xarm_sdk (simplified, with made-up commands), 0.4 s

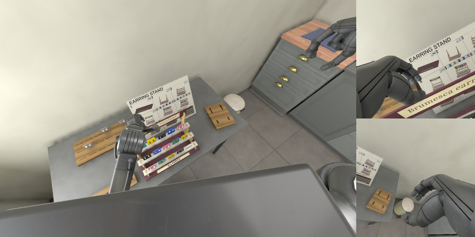R 359 -401 1370, 0 1 -100, 100 0 0, 36, tips 13 15 104, 20 63 105, 5 63 105, -9 34 56, -18 32 50. L 416 102 1062, 28 -19 -94, -89 -43 -18, 19, tips 12 -23 104, 20 -55 105, 5 -55 105, -8 -34 55, -18 -32 50. Base. Camera 118 -12 1576, 51 -7 -86, -14 -99 0
right.set_servo_cartesian([359.1, -401.3, 1370.5, 179.7, -0.3, 90.2])
right.set_gripper_position(378)
right.move_thumb(12.7, 14.9, 104.1)
right.move_index(20.0, 63.4, 105.1)
right.move_middle(5.3, 63.4, 105.3)
right.move_ring(-8.7, 33.9, 55.7)
right.move_little(-17.9, 32.3, 49.6)
left.set_servo_cartesian([416.1, 102.3, 1061.7, -169.4, -16.6, -67.4])
left.set_gripper_position(205)
left.move_thumb(12.4, -23.2, 104.4)
left.move_index(19.5, -55.2, 105.0)
left.move_middle(5.1, -55.1, 105.2)
left.move_ring(-7.9, -33.9, 55.0)
left.move_little(-18.0, -32.2, 49.7)
base.move(0.0, 0.0, 0.0)

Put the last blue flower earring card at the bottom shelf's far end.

right.set_servo_cartesian([359.8, -400.4, 1370.5, 179.8, -0.3, 90.2])
right.set_gripper_position(379)
right.move_thumb(12.9, 14.3, 104.1)
right.move_index(20.0, 64.0, 105.1)
right.move_middle(5.2, 63.1, 105.2)
right.move_ring(-8.3, 33.6, 55.4)
right.move_little(-17.4, 32.3, 48.9)
left.set_servo_cartesian([469.0, 190.5, 1013.7, -176.1, -17.4, -66.8])
left.move_thumb(12.3, -23.3, 104.4)
left.move_middle(5.0, -55.2, 105.1)
left.move_little(-17.7, -32.2, 49.2)
